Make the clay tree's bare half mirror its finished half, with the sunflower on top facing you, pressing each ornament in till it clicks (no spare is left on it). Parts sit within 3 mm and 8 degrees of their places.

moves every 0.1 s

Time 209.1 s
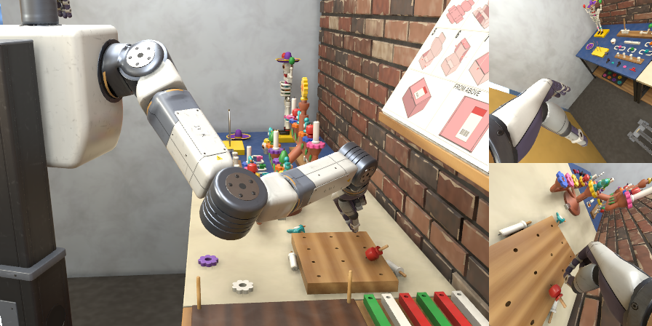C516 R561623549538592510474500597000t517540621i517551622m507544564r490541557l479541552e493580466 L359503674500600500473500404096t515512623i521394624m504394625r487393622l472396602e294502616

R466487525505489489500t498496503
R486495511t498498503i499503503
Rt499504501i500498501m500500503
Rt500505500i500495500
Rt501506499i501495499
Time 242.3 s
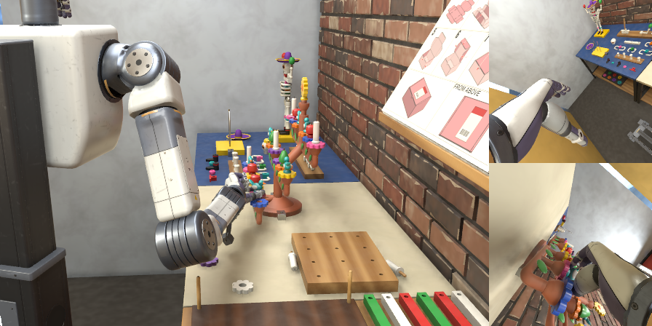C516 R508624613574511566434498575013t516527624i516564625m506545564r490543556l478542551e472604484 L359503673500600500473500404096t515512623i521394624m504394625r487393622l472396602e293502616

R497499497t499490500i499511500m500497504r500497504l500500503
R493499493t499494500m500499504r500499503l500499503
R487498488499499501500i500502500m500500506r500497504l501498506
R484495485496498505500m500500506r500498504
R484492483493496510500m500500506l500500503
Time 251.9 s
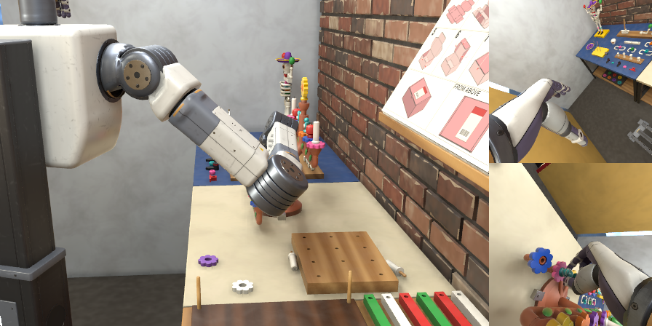C516 R508621613522584549403516516005t513532624i516559624m507545563r490543556l478541551e516586510 L359503673500600500473500404096t515512623i521394624m504394625r487393622l472396602e293502616

R501503500498494500500
R501500500498492500500
R501497500499492500500t506538481
R501497500500494500500
R501497500500497500500
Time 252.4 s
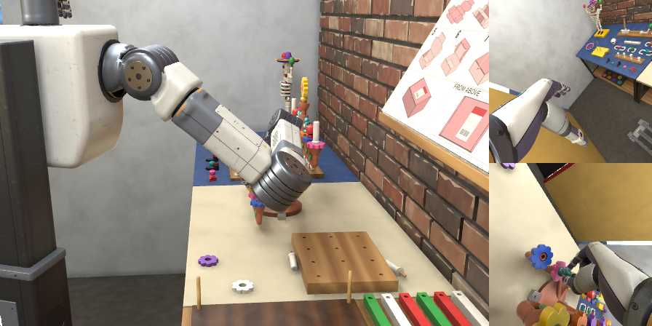C516 R508620613516585550401516506005t515533624i516560625m507545563r490543556l478541551e517585512 L359503674500600500473500404096t515512623i521394624m504394625r487393622l472396602e293502616

hold
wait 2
R500499500500500500500t501520493i504480492
Rt500499500i500499500
R500499499t500498500i500502500
R500498498t499496500i498504500
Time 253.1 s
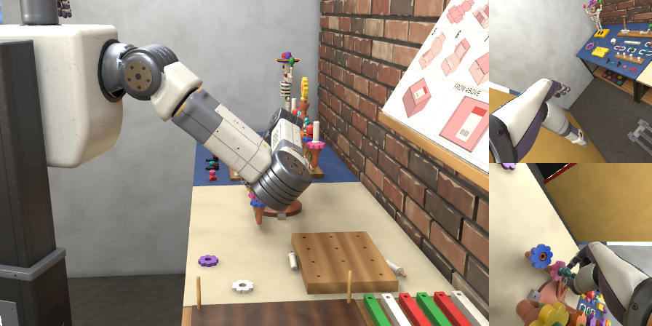C516 R508620613516585550401516505008t516531624i516563625m507545563r490543556l478541551e518584512 L359503674500600500473500404096t515512623i521394624m504394625r487393622l472396602e293502616

R499493497t499489500i499510500m500500502r500499502l500499502
R498488495t499478500i499524500m500499505r500500504l501497503
R496485489501501501500t500469500i500532500m500499504r500499504l500498505
R494486481503503503500t500470500i500529500m500499507r500498506l500499503
R494494470505506507500i500517499m500500506r500498505l500500502
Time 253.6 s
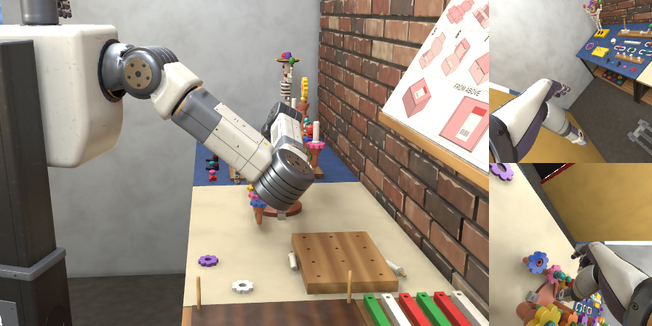C516 R506614608516584551401513508060t515496625i515598625m507543570r490541562l478539556e518582507 L359504674500600500473500404096t515512623i521394624m504394625r487393622l472396602e293502616

R497503461506509511500i500507499m500500506r500499504l501500502
R502512454505514513500e465512443
R508517452502518514500r500500502
R514520453498521514500l500500502
R517520454494523514500
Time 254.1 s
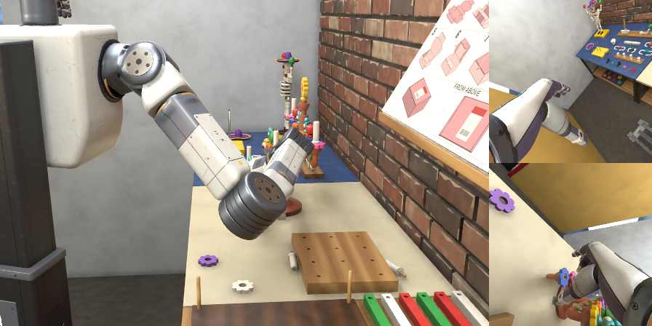C516 R508619588511584553405493531066t515492624i515602625m507544574r490540566l479539558e503586482 L359503673500600500473500404096t515512623i521394624m504394625r487393622l472396602e293502616

R518519458491524513500
R517517462490523512500l500500501
R518516466489524511500
R517515470488524510500
R516514473488524510500
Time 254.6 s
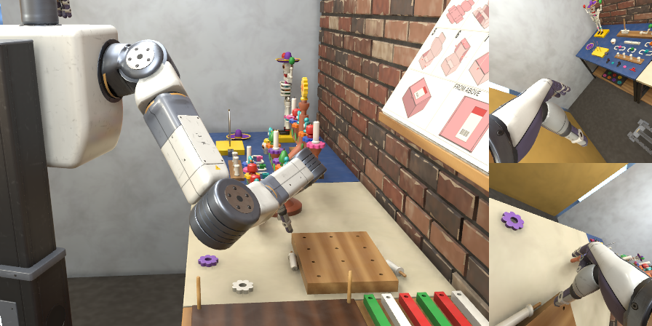C516 R517628568510595531431484571066t515492624i515602625m507544574r490540566l478539559e490585470 L359503673500600500473500404096t515512623i521394624m504394625r487393622l472396602e293502616

R516513475488524509500
R516512477489525509500
R515511480489526508500
R514510482490526507500
R513509484491526506500
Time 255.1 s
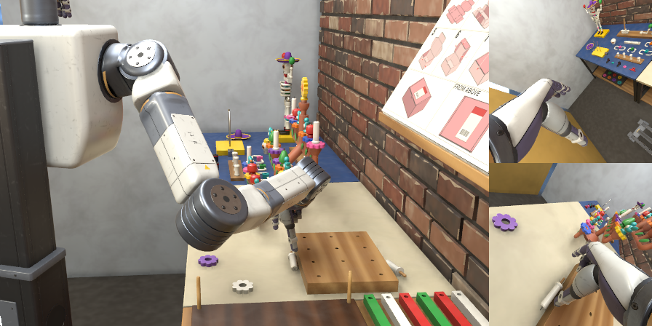C516 R524634556504599511470491595066t515492624i515602625m507544574r490540566l478539559e485584465 L359503673500600500473500404096t515512623i521394624m504394625r487393622l472396602e293502616

R513508487492524505500
R510507490492522504500
R507505493494516503500
R504503496497510502500
R502501498499505501500
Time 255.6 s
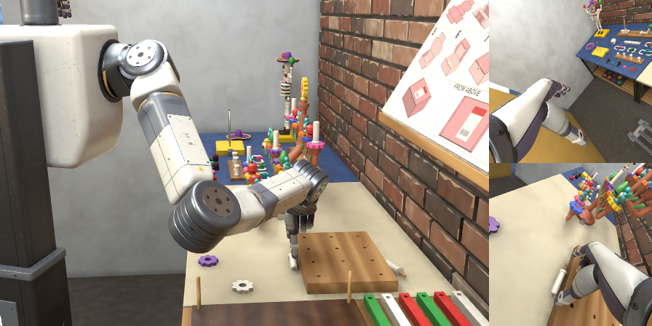C516 R528637552500600501497499600066t515492624i515602625m507544574r490540566l478539559e482584463 L359503674500600500473500404096t515512623i521394624m504394625r487393622l472396602e293502616

R501500500499502500500
R501500500
hold
hold
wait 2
R500503500
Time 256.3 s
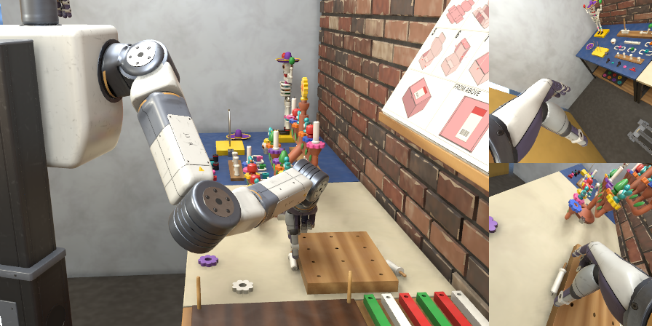C516 R529637552500600500499500600066t515492624i515602625m507544574r490540566l478539559e482584464 L359503673500600500473500404096t515512623i521394624m504394625r487393622l472396602e293502616

R500507500501501500500
R500512499
R500516498
R501517498
R500515499501500500500
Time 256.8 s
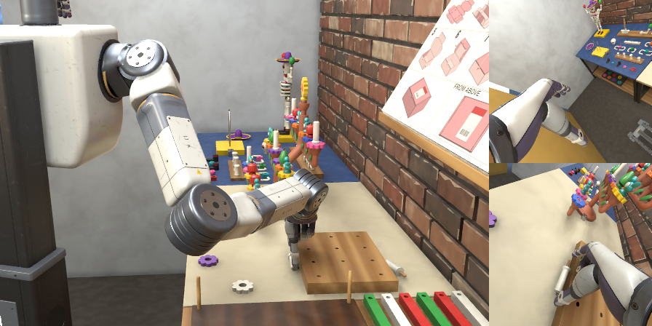C516 R529642551500600501500499600066t515492624i515602625m507544574r490540566l478539559e481586464 L359503673500600500473500404096t515512623i521394624m504394625r487393622l472396602e293502616

R500511500
R500507500
hold
R500502500
hold
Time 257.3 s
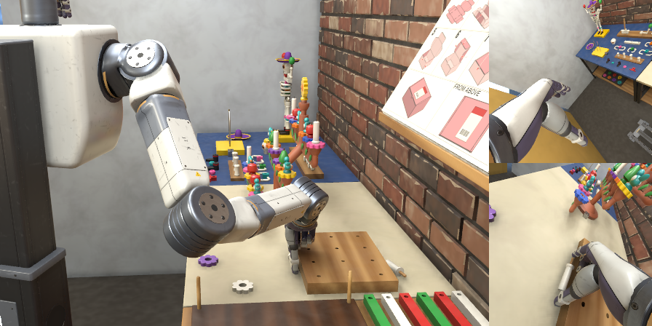C516 R529646551500600502500498600066t515492624i515602625m507544574r490540566l478539559e480587465 L359503673500600500473500404096t515512623i521394624m504394625r487393622l472396602e293502616

R500500500
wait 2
Rt500506500i500493501
Rt500512500i500486500
Rt500512500i500487500
Rt500502500i500500501
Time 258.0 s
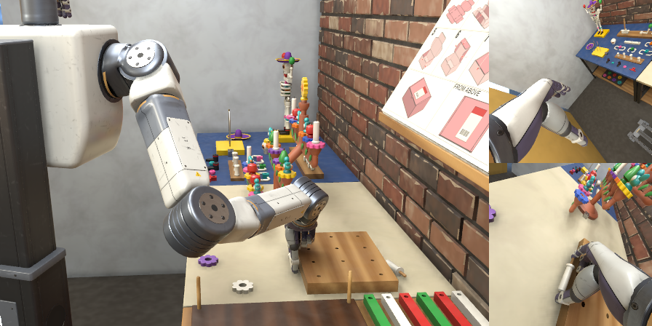C516 R529646551500600502500498600057t515497624i515595625m507544574r490540566l478539559e480587465 L359503673500600500473500404096t515512623i521394624m504394625r487393622l472396602e293502616

Rt500504502i501497502m500500499r500500499l500500499
Rt500508502i501491502m500500497r500500497l501500497
R499501500500499500500t500511502i501488501
R497500500500497500500m500500497r500500497l501501497
R492500499500492500500t500512501i500490501m500500497r500500497l501501497
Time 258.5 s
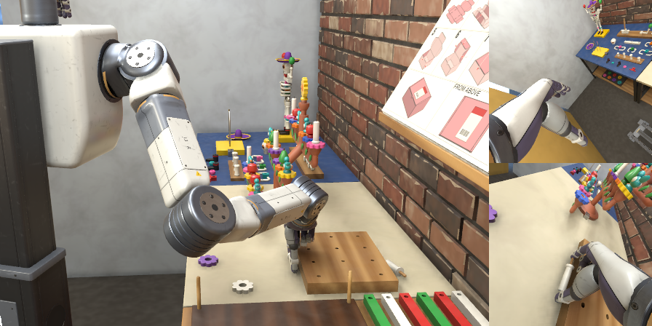C516 R528646551500600501498499600056t516498625i516594626m507544571r490540563l479539556e480587465 L359503674500600500473500404096t515512623i521394624m504394625r487393622l472396602e293502616

R487500498500487500500m500500497
R482500498500483500500i500491501m500500497r500500497l500500498
R479499499500481500500i500490501m500500497r500500497l500500498
R479500499501481500500
R481500499501482500500m500500497r500501497l500501498
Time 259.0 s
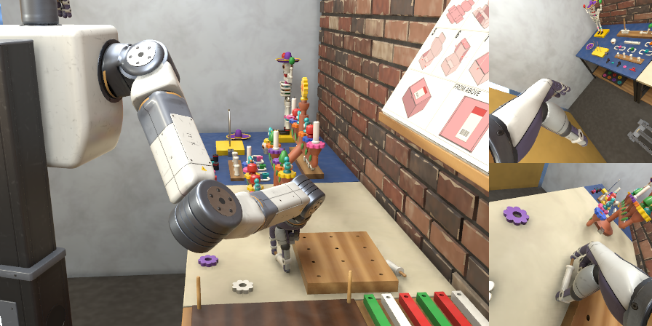C516 R520646551500600501472499596053t515500625i515593626m507544566r490540559l479540553e483583463 L359503673500600500473500404096t515512623i521394624m504394625r487393622l472396602e293502616

R485501498500486500500
R491501499500491500500
R495502499500495501500t501510501m500501498r499501499l500501499
R498501500
hold
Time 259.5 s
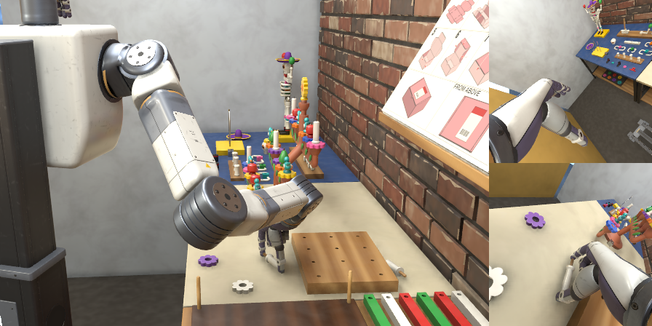C516 R515646550500600502458498591054t515500625i515592626m507545563r490542557l478541551e485582463 L359503673500600500473500404096t515512623i521394624m504394625r487393622l472396602e293502616

Ri500491501r500502499
R500501500500500500500
hold
hold
Rt501505500i500496500
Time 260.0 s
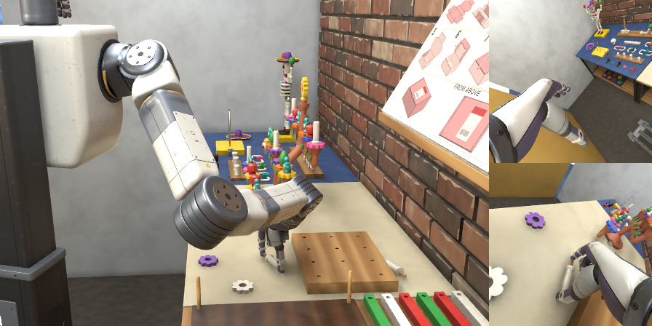C516 R515646550500600501458499591054t515500625i515592626m507545563r490543556l478541551e485582463 L359503673500600500473500404096t515512623i521394624m504394625r487393622l472396602e293502616

Rt499500500i501500500
R500500500t500498500i500502500
R500497500t500496500i500504500
R500491500t500496500i499504500
R499485500500501501500t500496500i500504500m500499502r500499502l500499501
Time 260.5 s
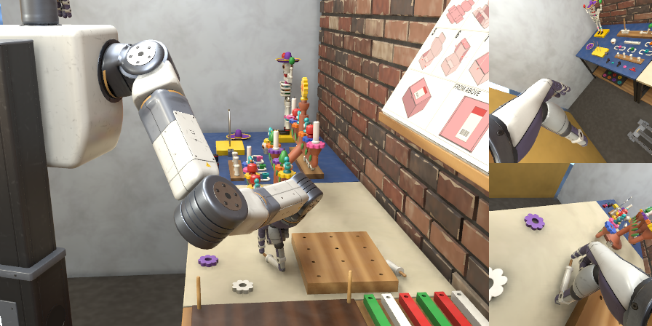C516 R515644550499600502458498591062t514495625i515598626m507545563r490543556l478541551e485582463 L359503674500600500473500404096t515512623i521394624m504394625r487393622l472396602e293502616

R499481500499503503500t500497499i500504499m500499506r500496503l500499503
R498480499499506505500i500503499m500498507r500499505l501497504
R499486499t500498500i500504499m500499507r500500505l501499506
Rm500500506r500500504l500500504
R500499500r500500502l500500503
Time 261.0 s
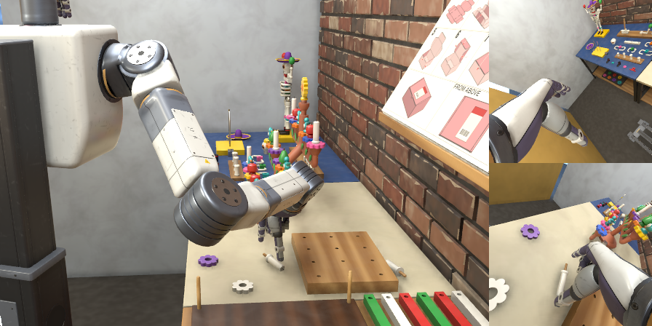C516 R515637550495600501463497593066t514491624i515601625m507543573r490541562l478539557e485580461 L359503673500600500473500404096t515512623i521394624m504394625r487393622l472396602e293502616

Rr500500502l500500502
Ri500501500r500500502
R500499500499504504500t500513500i500488500r500499503l501500502
R499496499498511510500
R499495498496518514500t500512500i500489500
R499496498495521516500t500511500i500490500
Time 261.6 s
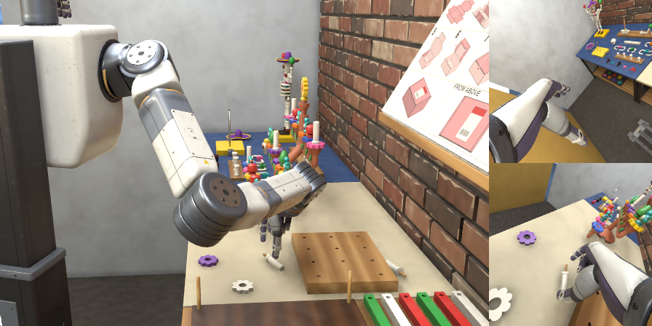C516 R514636550484599500475496597048t515504624i515590625m507543574r490540566l479539560e484580461 L359503674500600500473500404096t515512623i521394624m504394625r487393622l472396602e293502616

R499497499495522517500t500513500i500488500
R499498499494523516500t500513500i500489500
R500498499494524515500t500511500i500489500
R501498498493525513500t500509500i500488500
R501498499493525511500t500508500i500494500
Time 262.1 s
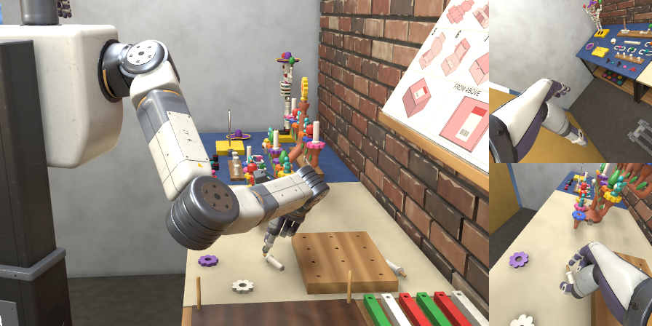C516 R513635549459591502515504599023t514520625i515573626m507543574r490540566l479539560e481581461 L359503674500600500473500404096t515512623i521394624m504394625r487393622l472396602e293502616

R501498499493526509500t501502500i500494500
R502498500494527506500t501503500
R503497500495527502500t501503499i501494499
R503498500497528499500t501514497i502486496m500500498r500500498l500500498
R503498500498528495500t500501500i500501500m499500500r500500501l499500500e462511498
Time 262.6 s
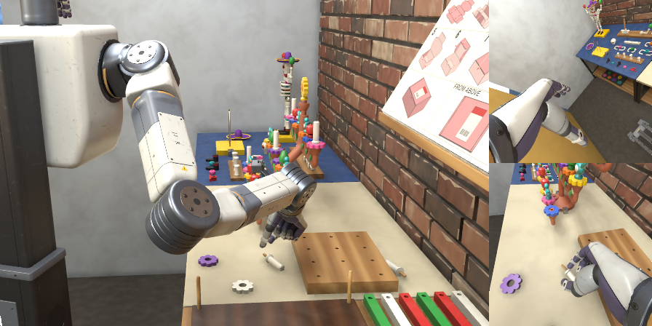C516 R514634549455588514556515582010t515528624i516563624m507543574r490540566l479539559e472582458 L359503674500600500473500404096t515512623i521394624m504394625r487393622l472396602e293502616

R504499500500527492500i499504501r500500501l500500501
R505500500502525490500r500500501l500500501
R506504498504522491500
R506509495504517492500
R506511493502511494500
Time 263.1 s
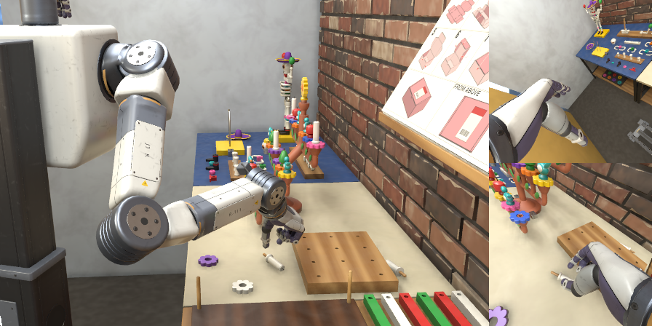C516 R517635549477592532584503554014t515526624i515566625m506543574r490540566l478539560e450589461 L359503674500600500473500404096t515512623i521394624m504394625r487393622l472396602e293502616

R504510493501505497500
R503507494
hold
hold
R500500500
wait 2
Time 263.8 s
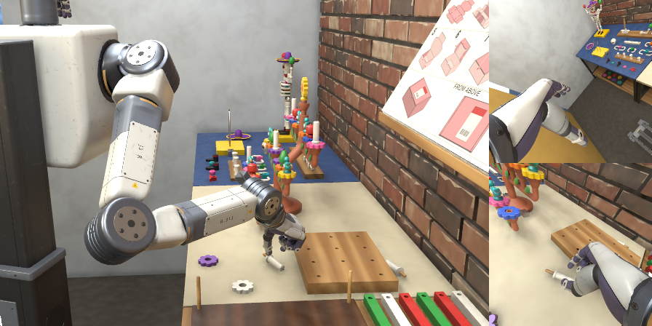C516 R519638547480592534587500550014t515526624i515566625m506543574r490540566l478539560e447590462 L359503673500600500473500404096t515512623i521394624m504394625r487393622l472396602e293502616

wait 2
R500503500
R500506501
R499511502
R499515502
R499516502
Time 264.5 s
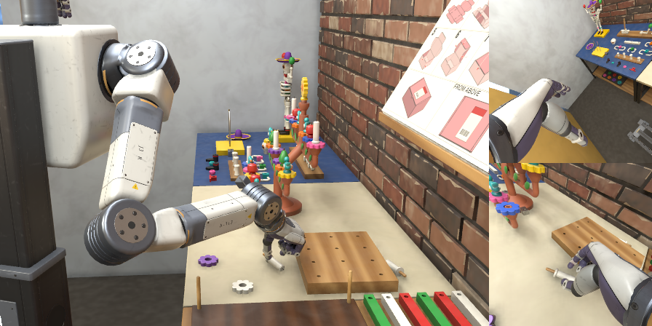C516 R518642547480592534587500550014t515526624i515566625m506543574r490540566l478539560e446591463 L359503673500600500473500404096t515512623i521394624m504394625r487393622l472396602e293502616

R499515502
R499511502
R499507501
hold
R500501500
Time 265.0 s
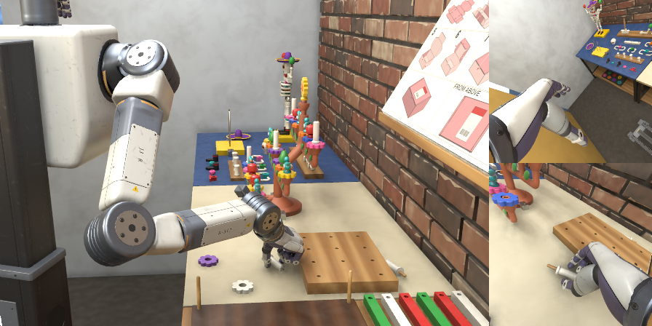C516 R518646548480592533587500550014t515526624i515566625m506543574r490540566l478539560e446592464 L359503674500600500473500404096t515512623i521394624m504394625r487393622l472396602e293502616

hold
R500500500500499500500
hold
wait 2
R500501500t500506500i500495500
hold
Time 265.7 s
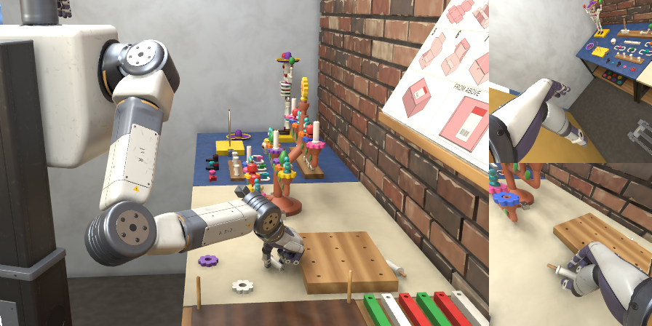C516 R518646548480592533586500551013t515527624i515566626m506543574r490540566l478539560e446592464 L359503673500600500473500404096t515512623i521394624m504394625r487393622l472396602e293502616

Ri500495500
Rt500505500i501494500
R500501500t499505500i500495500
Ri500494500
Rt500504498i501495498
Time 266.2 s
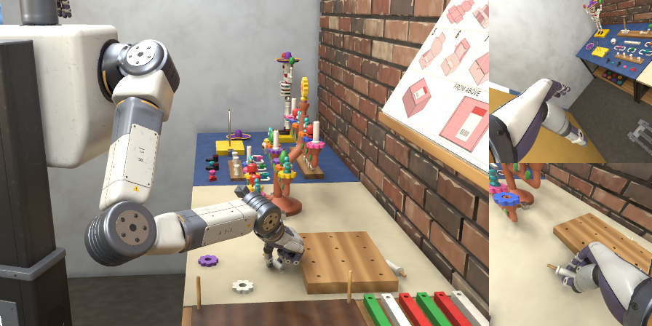C516 R518646548480592533586500551004t516532625i515560626m506543574r490540566l478539560e446592464 L359503673500600500473500404096t515512623i521394624m504394625r487393622l472396602e293502616

R500501500t500511496i502489496m500500498r500500498l501500498
R500499500t501517494i503484493m501500497r500500497
R501494499t501513496i502489496l501500497
R501486498502497500500t501508498i501494498m500500497r500500497l501500497
R502480498503493500500m500500497r500500497
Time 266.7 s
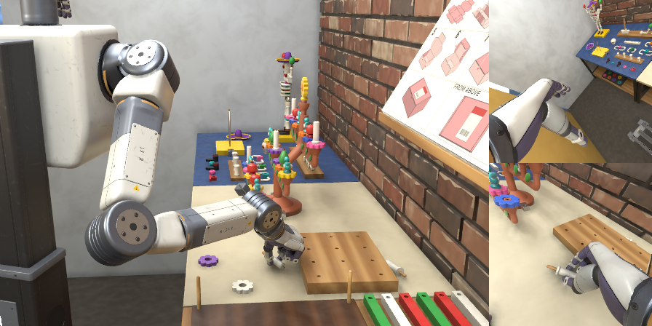C516 R518644548480592534586500552003t515533624i516558625m507543571r490540563l479539557e447591463 L359503674500600500473500404096t515512623i521394624m504394625r487393622l472396602e293502616

R501477500506486499500m500500497r500500497l500500498
R501477504508480499500m500500497r500500497l500500498e535476480
R500478509509475500500i501492497m500500497l500500498e534486490
R500477515510472500500i501493498m500500497r500501497l500501498e533497501
R498475522511471499500m500500497
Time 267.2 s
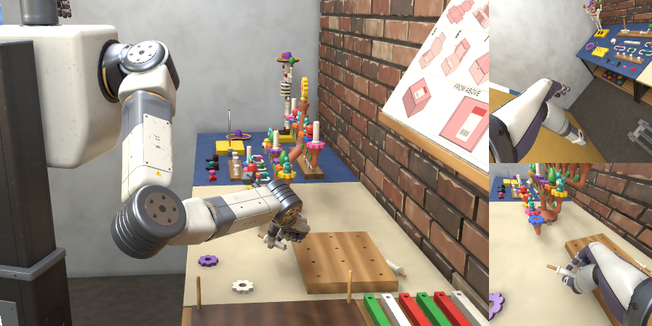C516 R518633551469588536564491577004t515533624i516559625m507544566r491540559l479539553e462583456 L359503673500600500473500404096t515512623i521394624m504394625r487393622l472396602e294502616

R497474526511471498500m500501498l500501499
R496472531509472494500m500501498r499501499l500501499
R495471534508474490500
R494470539506476485500r499501499l500501499
R493469542505477481500
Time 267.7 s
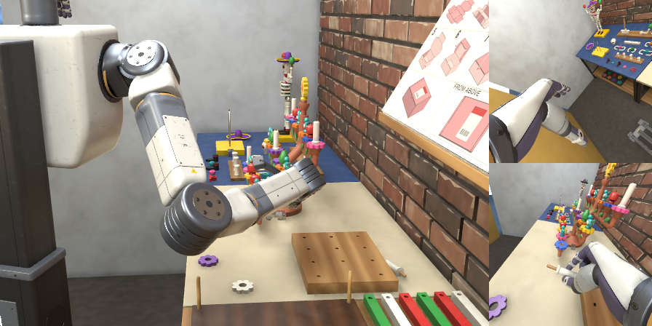C516 R516619566464588532521474594004t515533624i516559626m507545563r490542557l478541552e481584463 L359503673500600500473500404096t515512623i521394624m504394625r487393622l472396602e293502616

R493468544504479478500
R492469545504480477500i501491497r500501500
R493469545503482476500t502510497i501490496r500501499
R494470546503485475500t502512497i501488496
R494471546503489474500t502514496i502487496
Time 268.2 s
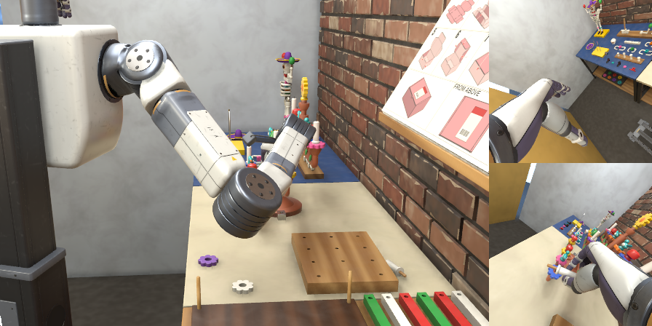C516 R514605588491595529478470593004t516533624i516559625m507545563r490543556l478541551e502581476 L359503673500600500473500404096t515512623i521394624m504394625r487393622l472396602e293502616

R494473547503493472500t502515495i503486495
R494474546503496470500t502516494i503483493
R496476545504498469500
R498479543504499469500i502484494
R501483541504500470500t502517494e519497548
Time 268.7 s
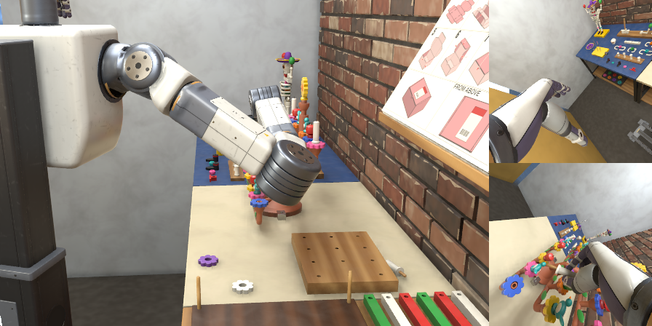C516 R513593610535588533459483590003t516533624i516558625m507545563r490543556l478541551e521573495 L359503673500600500473500404096t515512623i521394624m504394625r487393622l472396602e293502616

R504487539504504471500e508511549
R506490537504507471500e497523549
R509495532505510471500
R512499528505511472500
R515505521505512474500
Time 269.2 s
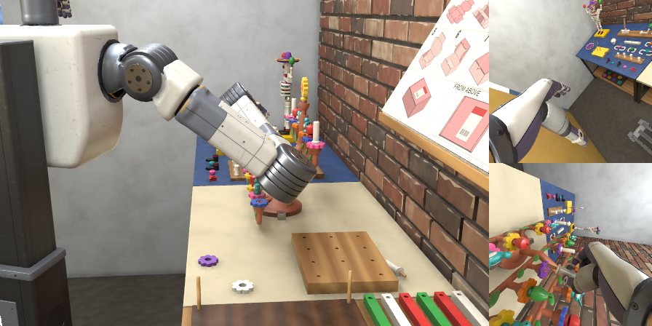C516 R518588625572562531464496593003t516534624i516558625m507545563r490543556l478541551e520583517 L359503674500600500473500404096t515512623i521394624m504394625r487393622l472396602e294502616

R516508515505511477500
R513509509504508482500
R510507504502505488500
R506504501501502494500t501514496i502486495m500501499
Rt500508498i501491497r500501499l500501499
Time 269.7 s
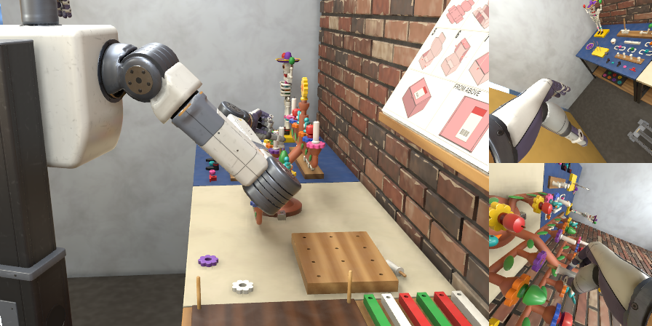C516 R525590631591535522477500597003t516534624i516558625m507545563r490543556l478541551e513590522 L359503674500600500473500404096t515512623i521394624m504394625r487393622l472396602e293502616

Rt500507499i501493498r500501500
Rm500500501
Rt501508498m500499501r500500501l501499501
hold
hold
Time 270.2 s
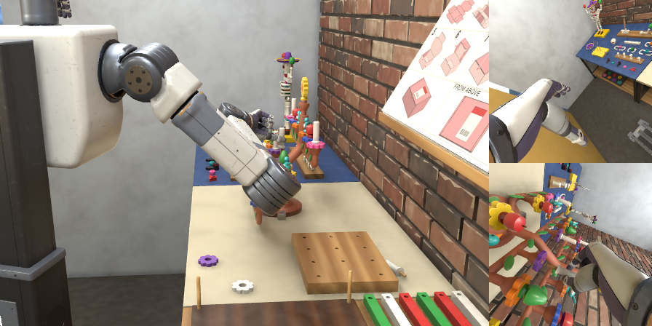C516 R525590631591535522476500597004t516533625i516559626m507545563r490543557l478542551e513590521 L359503674500600500473500404096t515512623i521394624m504394625r487393622l472396602e293502616

R500501501500501499500
R500503501
R499505501500500499500
R499507501
R499509501
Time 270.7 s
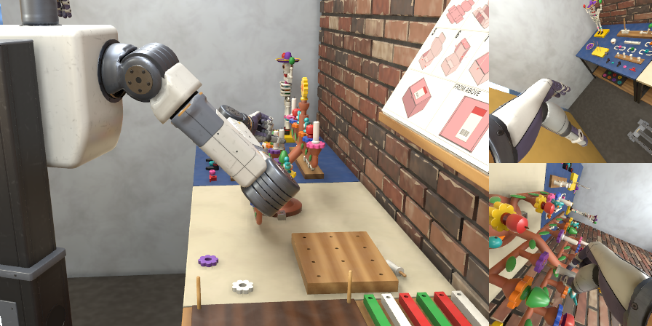C516 R525592631592534522477500597004t516533625i516559626m507545563r490543557l478541551e513591522 L359503674500600500473500404096t515512623i521394624m504394625r487393622l472396602e293502616

R499512501
R500514500
R500515500
R500513500
R500510500
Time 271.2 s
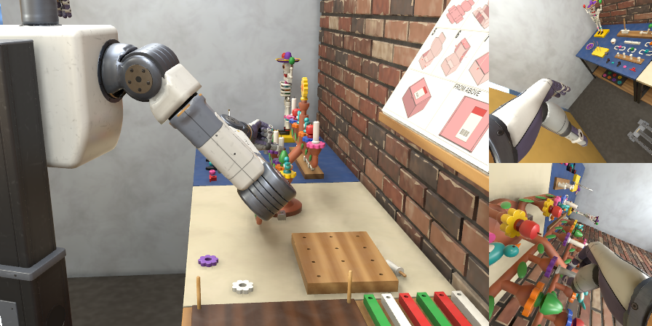C516 R525598631592534522477500597004t516533625i516559626m507545563r490543557l478541551e511593520 L359503673500600500473500404096t515512623i521394624m504394625r487393622l472396602e293502616

R500505500
hold
hold
hold
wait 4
R501501500t501512496i502488496m500500501
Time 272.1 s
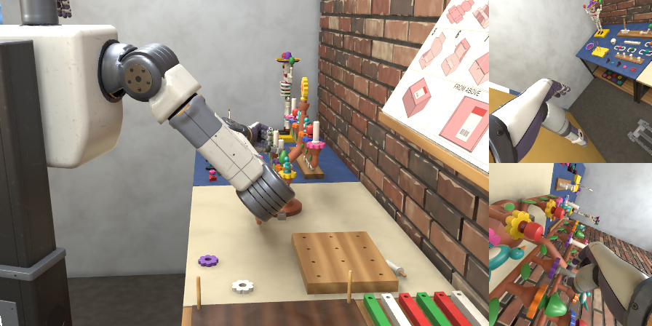C516 R525599631592534522477500597004t516533625i516559626m507545563r490543557l478541551e510593520 L359503673500600500473500404096t515512623i521394624m504394625r487393622l472396602e293502616

Rt502518494i503482493
R501503500m500501500
R500506500t502518494i503481493m500500499r500500499
R500509500t502520493i504479492
R500512500500500500500t504524490i505476489
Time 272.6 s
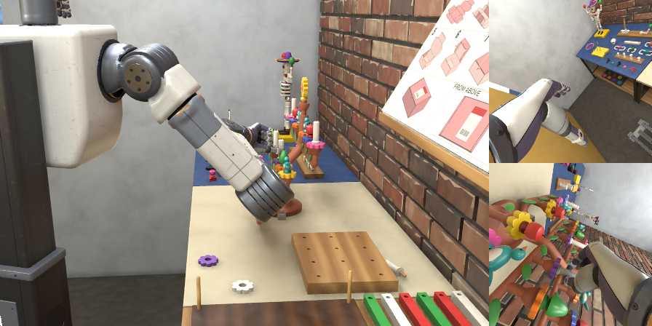C516 R525599631592533522477499597003t514534624i516559626m507545563r490543556l478541551e510593520 L359503673500600500473500404096t515512623i521394624m504394625r487393622l472396602e293502616

R501514500t505528488i505472486l500501499
R501516500t507531486i504468483
R501516501t510535483i507466481
R502516501t509538481i508463478
R502516501
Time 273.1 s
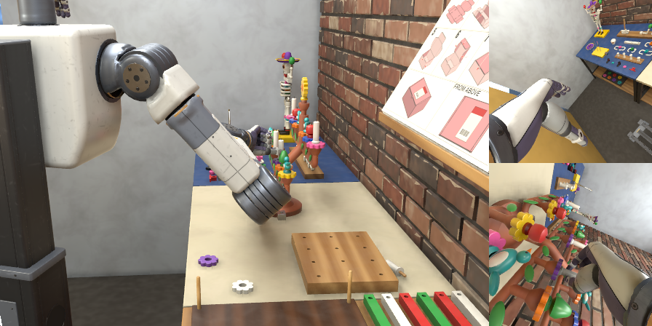C516 R525601631592531523477498597002t511535624i516558625m507545563r490543556l478542551e509594519 L358503673500600500473501404096t515512623i521394624m504394625r487393622l472396602e293502616

hold
R502515501
hold
hold
R502511501
R502508501
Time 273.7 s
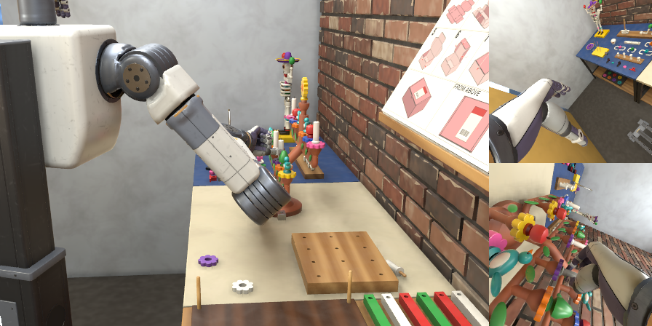C516 R525601631592532523477498597002t509535623i516558625m507545563r490543556l478542551e509595519 L358503673500600500473500404096t515512623i521394624m504394625r487393622l472396602e293503616

R502502501
R502497501
R502494501
R502493501
Rt507538480
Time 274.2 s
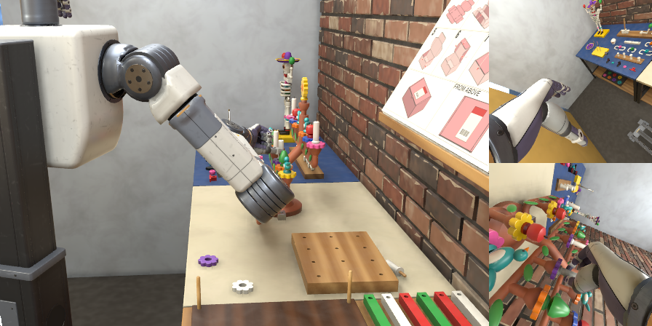C516 R525600631591534522477500597002t513534624i516558625m507545563r490543556l478542551e510594519 L359503674500600500473500404096t515512623i521394624m504394625r487393622l472396602e294503616

R501494501
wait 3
R501495501t504529487i505471485
Rt501510497i501489496
R500496500t500499500i500501500
R499496500t500497500i500503500
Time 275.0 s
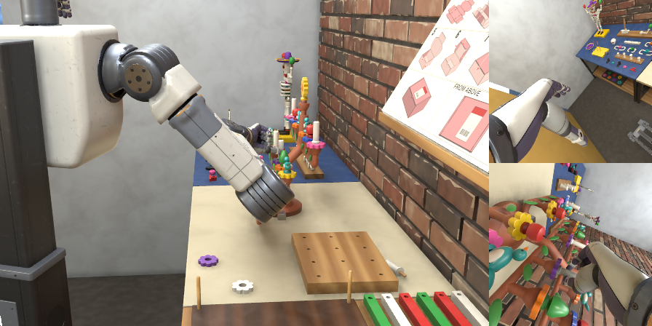C516 R525600631592534522477500597005t514532624i516559626m507545563r490543556l478542551e510594520 L359503674500600500473500404096t515512623i521394624m504394625r487393622l472396602e294502616

R496492499t500496500i500505500
R491488498500501501500t500493500i499508500m500501503r500498504l500498503
R487480497501504504500t501495500m500499504r500499504l500499503
R486474495502509507500i499504500m500499508r500498507l501498506
R488472493505514511500t501500500l501499503
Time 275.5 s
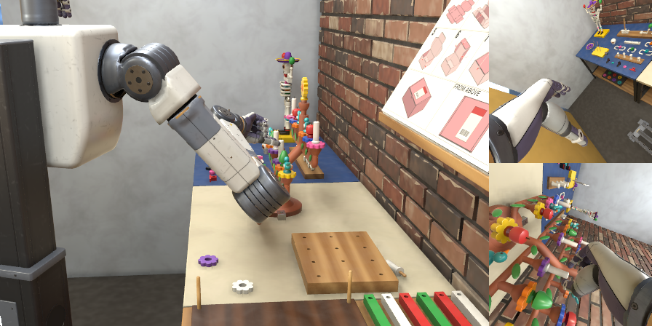C516 R520591629591539516484496599015t514526624i515567626m507544569r490541561l478540555e508595524 L359503673500600500473500404096t515512623i521394624m504394625r487393622l472396602e293502616

R491475488506518515500t501501500m499501504r500500504l501498504
R495479481506521519500i500499500m499500502r500500502l501499503
R499485474506522520500m500500502r500500502
R505493466506523520500m500499503l500500502e485509508
R512499459506522519500m500500502r500500502e488508496
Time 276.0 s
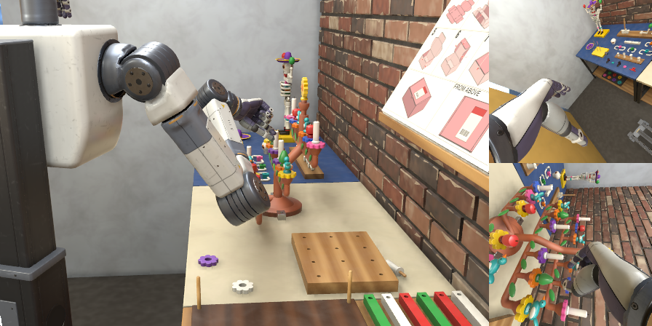C516 R519585617576565492522486597013t515527624i515567626m506543573r490541565l479539559e498601533 L359503674500600500473500404096t515512623i521394624m504394625r487393622l472396602e294502616

R519506452506522519500e490508484
R525512448505521519500
R530517447504520519500
R535520446504519518500
R538522447504518516500
